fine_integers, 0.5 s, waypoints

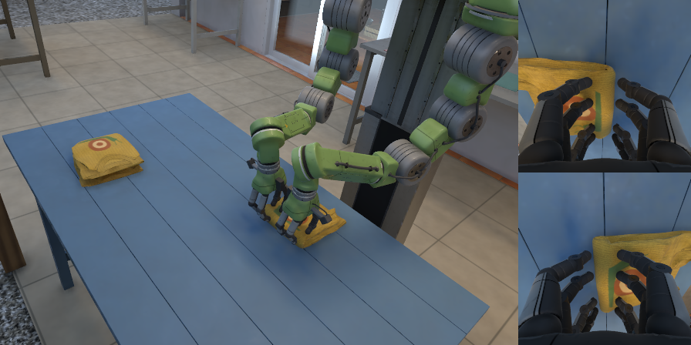R 439 -43 43, -13 8 -99, -99 0 13, 36, tips 18 -26 146, 18 26 146, -18 26 146, -18 -26 146. L 438 62 45, -13 -8 -99, 99 0 -13, 36, tips 19 26 147, 18 -26 147, -18 -26 147, -18 26 147. Base. Camera 1064 535 775, -57 -58 -58, -76 64 10
43916,-4307,4327,21846,-21934,-2313,3608,1819,-2623,14648,1842,2585,14646,-1842,2569,14642,-1842,-2567,14636,43818,6238,4518,-21828,-21978,2222,3558,1858,2581,14678,1842,-2577,14652,-1842,-2568,14702,-1842,2570,14667,0,0,0

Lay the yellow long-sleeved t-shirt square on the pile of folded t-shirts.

43805,-4305,2430,21827,-21914,-2383,3576,1818,-2632,14646,1842,2591,14642,-1842,2579,14636,-1842,-2577,14630,43702,6241,2587,-21780,-21949,2300,3546,1858,2622,14675,1842,-2591,14649,-1842,-2579,14697,-1842,2580,14661,7,-3,-1
